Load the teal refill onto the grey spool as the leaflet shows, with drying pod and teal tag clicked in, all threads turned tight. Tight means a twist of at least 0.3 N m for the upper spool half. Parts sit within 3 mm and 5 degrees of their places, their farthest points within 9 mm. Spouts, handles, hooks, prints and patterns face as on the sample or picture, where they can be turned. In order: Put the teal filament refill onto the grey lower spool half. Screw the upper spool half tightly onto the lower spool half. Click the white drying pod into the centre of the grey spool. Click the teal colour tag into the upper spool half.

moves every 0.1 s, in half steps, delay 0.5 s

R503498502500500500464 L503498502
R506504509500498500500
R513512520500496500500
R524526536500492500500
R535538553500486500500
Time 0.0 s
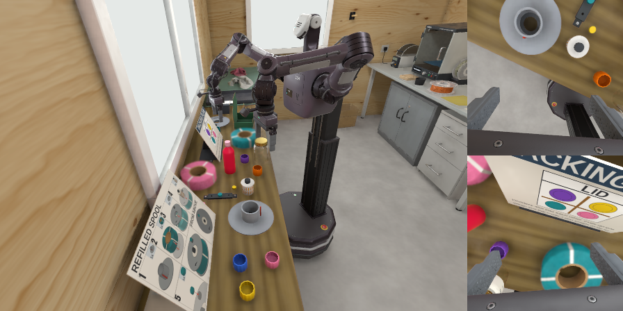C532 R470641574500600500465500594110e508552637 L525621460500600500465500594110e601540463

R542546564500482500500
R545552571500478500500
R549554573500476500500e514542572
R549554573498474499500e517552574
R549556573500470500500e521558572
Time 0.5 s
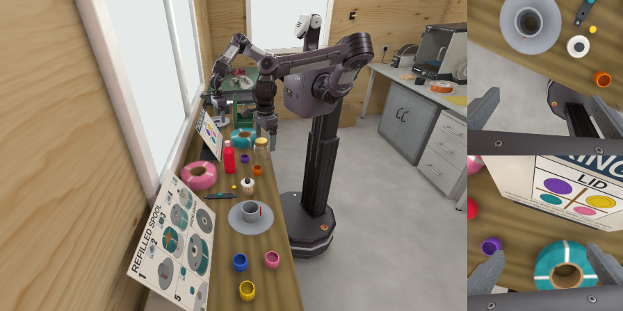C532 R474646580500600500460500592093e509553641 L525621460500600500465500594110e601540463

R546558569500466500500
R542560561500466500500e527556555 L502500501
R536562551500466500500e524560545
R526554538500470500500e515550526
R513538520502478501500e504532512
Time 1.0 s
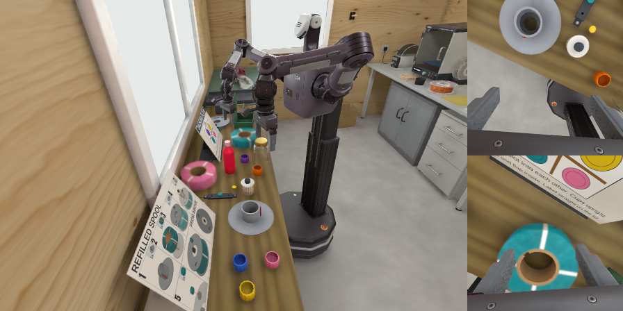C532 R486661600500600500440500580074e513563662 L525621460500600500465500594110e601540463

R506522506502488501500e498518503
R504508500500496500500
hold
hold
R502498501
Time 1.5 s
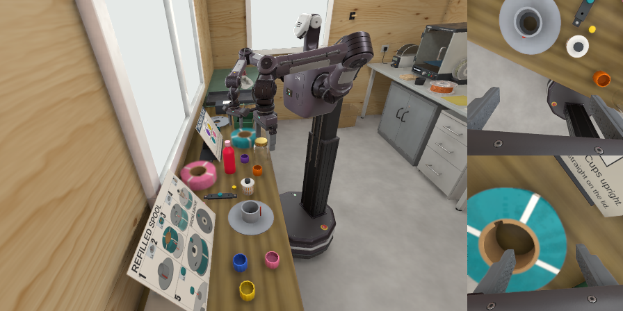C532 R496677613500600500419501558074e520579677 L525621460500600500465500594110e601540463

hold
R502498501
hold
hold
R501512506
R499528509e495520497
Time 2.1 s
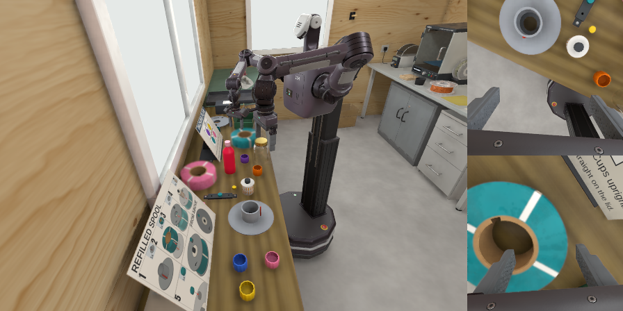C532 R496679614500600500417500555074e521582677 L525621460500600500465500594110e601540463

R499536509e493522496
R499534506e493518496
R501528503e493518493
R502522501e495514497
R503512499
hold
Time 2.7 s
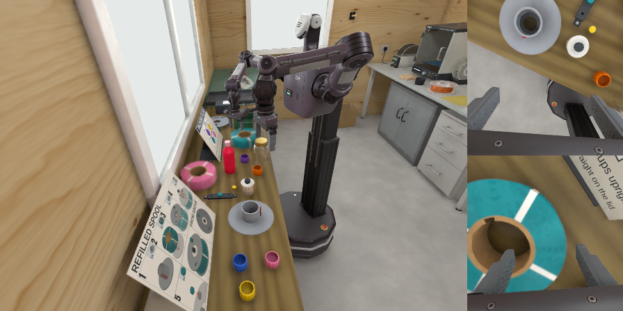C532 R496683615500600500417500556074e521584678 L525621460500600500465500594110e601540463

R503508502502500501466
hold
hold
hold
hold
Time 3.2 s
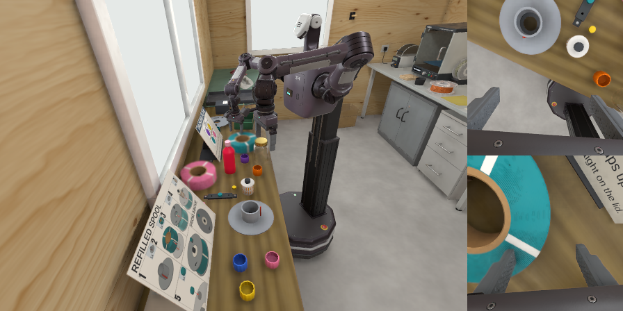C532 R495688615501600499417501555074e520587678 L525621460500600500465500594110e601540463

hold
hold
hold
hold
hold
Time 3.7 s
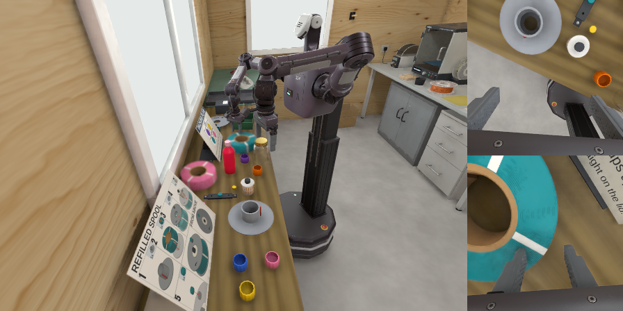C532 R496688615501600499417502555040e520587677 L526621460500600500465500594110e600540463

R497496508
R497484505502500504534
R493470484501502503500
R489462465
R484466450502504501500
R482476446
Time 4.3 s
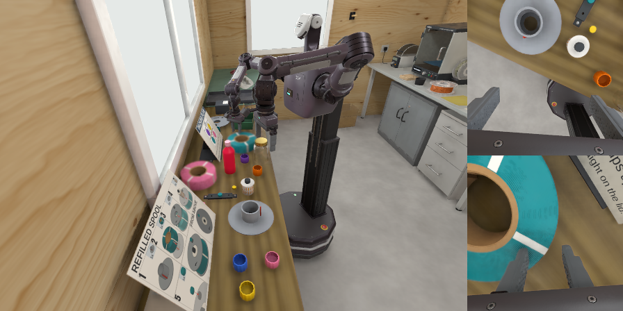C532 R496688615501600499417501556040e520587677 L525621460500600500465500594110e600540463

R484488457500502500500
R490496475
R498500492498502499500
R503498499
hold
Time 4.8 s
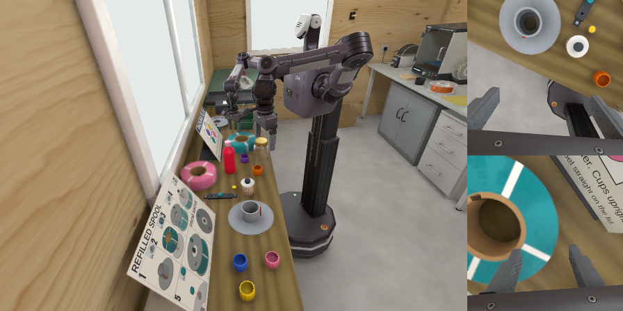C532 R492681607500600500418499558064e516585673 L525621460500600500465500594110e600540463

hold
R500514500
R497528501
R499532502502500501500
R502530501
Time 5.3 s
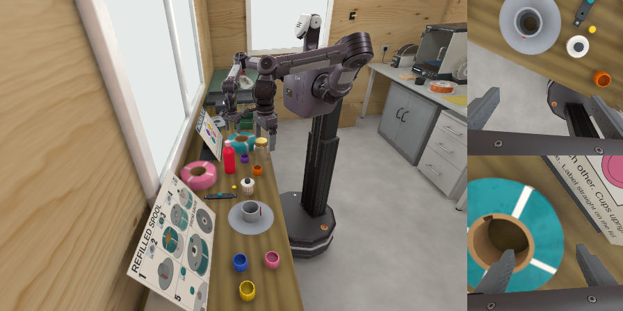C532 R490680602500600500419500559074e511584667 L525621460500600500465500594110e601540463

R503526502
R503520502e494502491
R502512501
hold
hold
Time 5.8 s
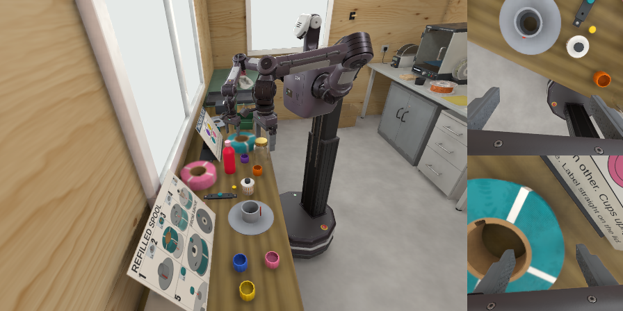C532 R489686602500600501419500559074e510585666 L525621460500600500465500594110e601540463

R503498499499500502465
hold
R502498501
hold
hold
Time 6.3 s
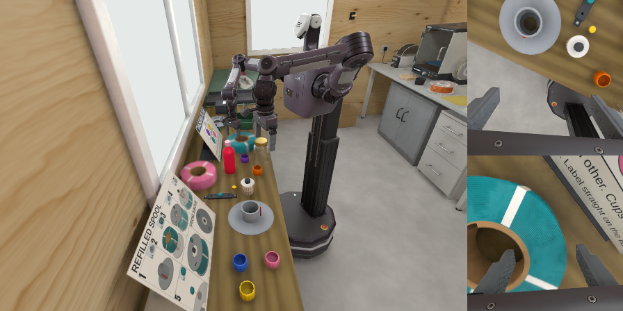C532 R489690602500600501419499559074e509586665 L525621460500600500465500594110e601540463

hold
hold
hold
R502486501500496500500
R504472500500490500500
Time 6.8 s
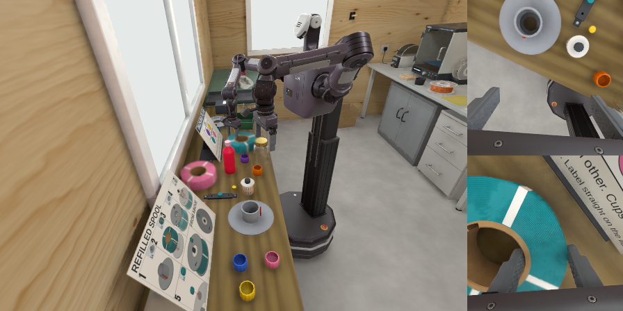C532 R490689602499600500419499559053e509586665 L525621460500600500465500594110e601540463

R509452496499478497500
R514436497498468496500
R519414496498458496500
R523402493498450496500e516462512
R525400487498450496500e512452503
R526404481497450498500e513438491
R529406473499450497500e510430485
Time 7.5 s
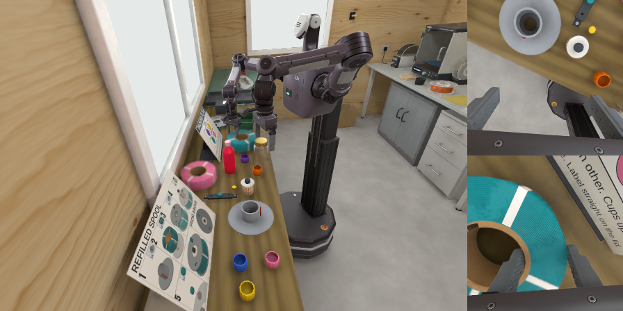C532 R490685602498600502414498551053e510585666 L525621460500600500465500594110e601540463

R532412464499452497500e507428469
R537428448499454497500e498434454
R540448436499458497500e487448445
R536474435499464497500e480466438
R526492443500472496500e476480440
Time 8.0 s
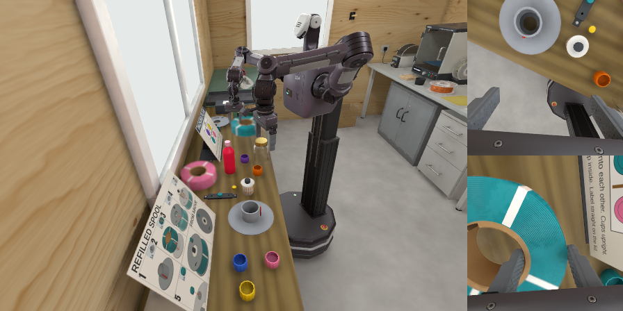C532 R495661600498600500400498506053e514573668 L525621460500600500465500594110e601540463

R517500458500480496500e481490448
R510498473500488496500e487494464
R508494491502494497500e494496480
R504492500e497496489
Re497498493
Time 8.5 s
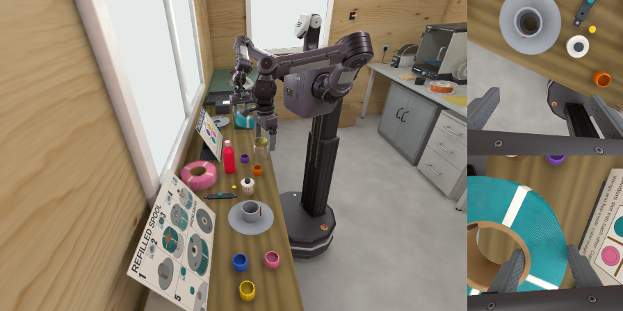C532 R504646585498600499407498464053e513558657 L525621460500600500465500594110e601540463

R503494502501500494500
R503494502
R503494502503502495500
hold
R505492503503500495500
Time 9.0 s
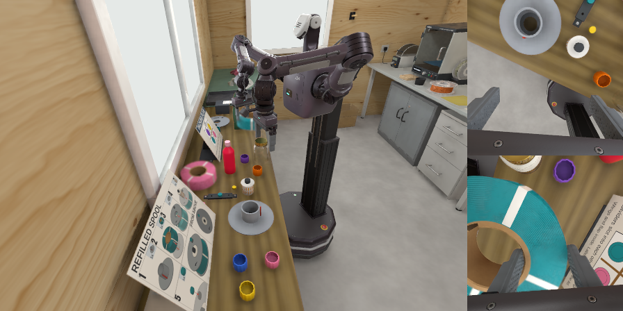C532 R506647578498600499411498454053e511556650 L525621460500600500465500594110e601540463

hold
hold
R503494502
hold
hold
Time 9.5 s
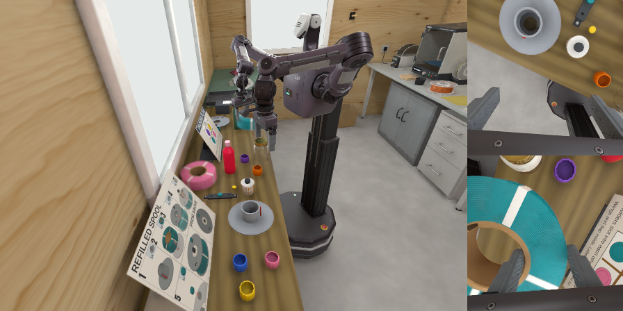C532 R506647579499600499411499455053e510556650 L525621460500600500465500594110e601540463

R505494503
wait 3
B500502500
B501507502
B503514503
B505521505
B506529507
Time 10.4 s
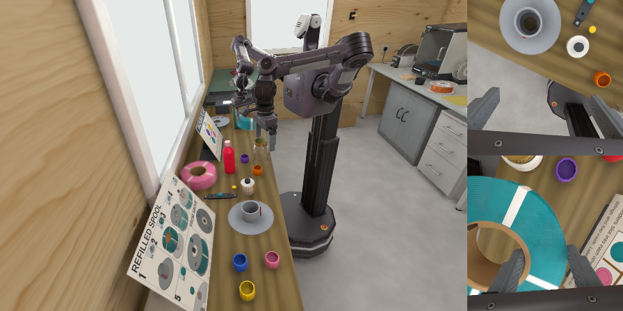C532 R506647579500600500411500455053e510556650 L525621460500600500465500594110e601540463

B506536508
B507541509
B509546510
B510550512
B510554513
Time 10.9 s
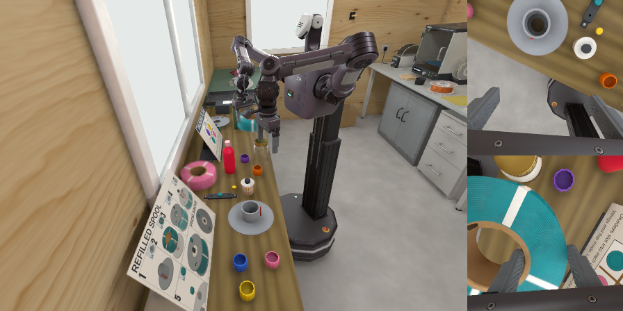C532 R507647571500600499411499454053e511556644 L527621453500600500464500593110e602540457

B510557513
B511560513
B511561514
B511561514
B511561514
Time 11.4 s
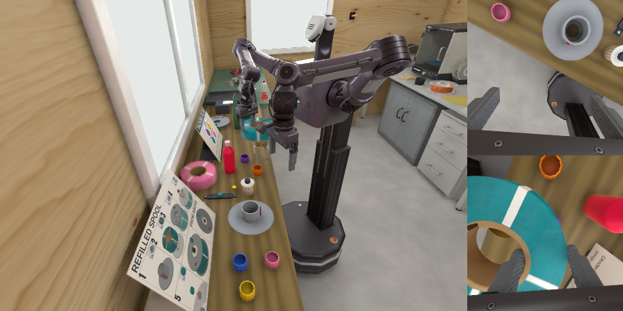C532 R512647542500600499413499450053e512556616 L537621424500600500460500592110e611540433

B511559513
B511557513
B510553512
B509549511
B508545510
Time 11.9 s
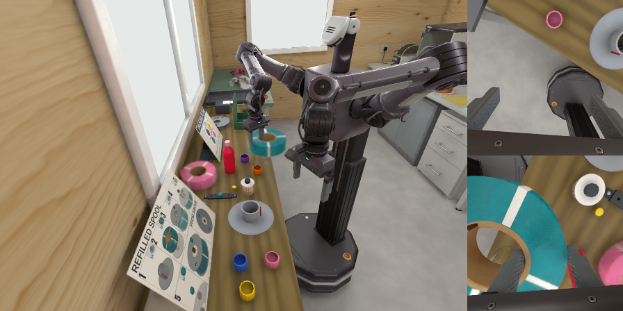C532 R521647502500600500416500446053e517556578 L552621386500600500455500590110e625540400

B508540509
B507533508
B505527507
B504520505
B502513503
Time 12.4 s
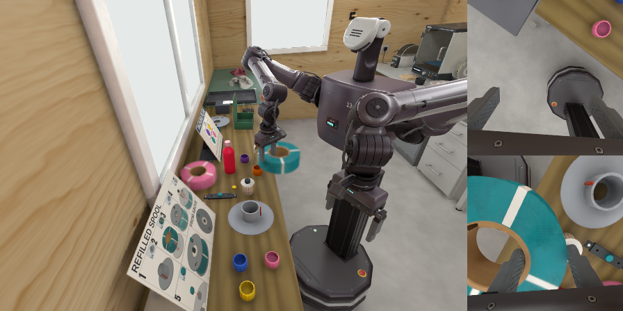C532 R530647468500600500419500442053e523556543 L567621353500600500451500587110e640540371

B501506501
hold
hold
hold
hold
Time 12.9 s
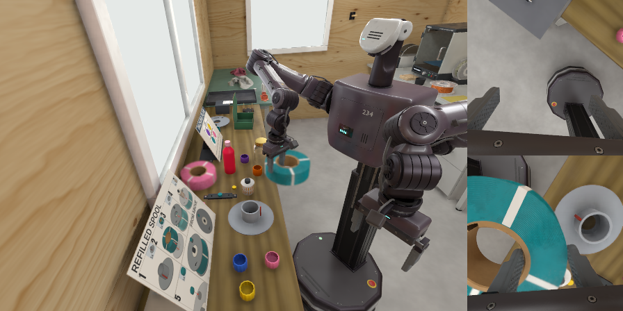C532 R536647450500600500420500440053e527557523 L575621336500600500449500586110e649540354

L504500498
hold
hold
hold
hold
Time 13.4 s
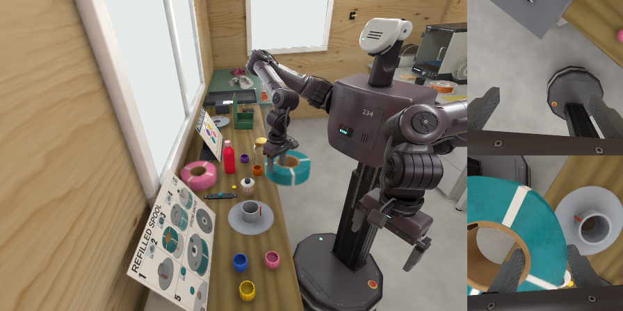C532 R536647450500600499420500440053e527556521 L575621337500600500449500586110e649540353

R495500497502494497500
R486508489502486497500
R477518481502476497500
R468526473502466497500
R457534466502458497500
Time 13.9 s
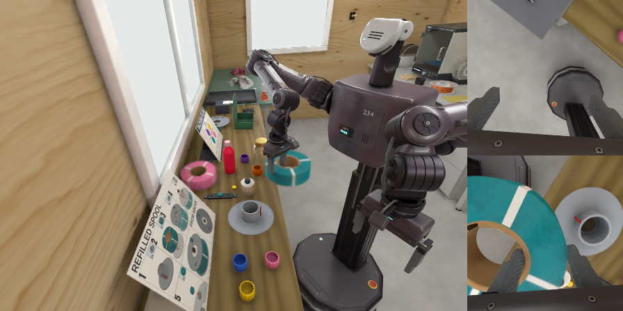C532 R536647450500600500420500440053e527556521 L576621336500600500449500586110e649540352

R450542459502450497500
R448546458502448497500e489512434
R448544458504450498500e492512434
R456536465503458499500e495514440
R467528474503466499500e493520458
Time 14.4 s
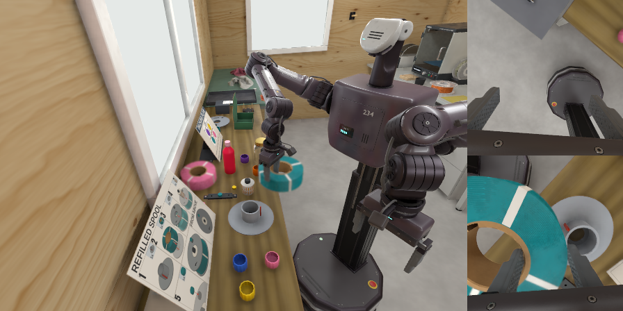C532 R529653444500600499436499423053e525558516 L576621336500600500449500586110e649540352

R479518485504476498500e492524467
R490508494506486499500e494520475
R497498501504494500500e498508485
hold
R502492504
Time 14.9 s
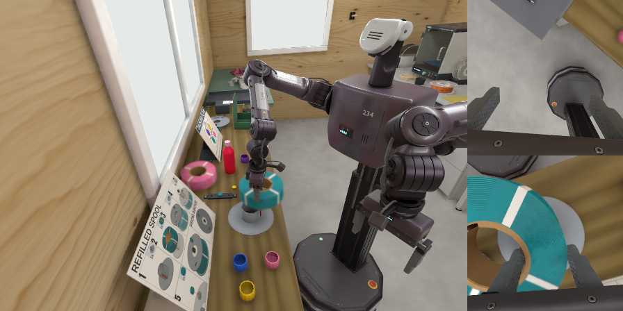C532 R515667432501600498478498402053e522563501 L575621336500600500449500586110e650540353

hold
R502492501506500501500
R496494495
R490496486
R483498478506500501500
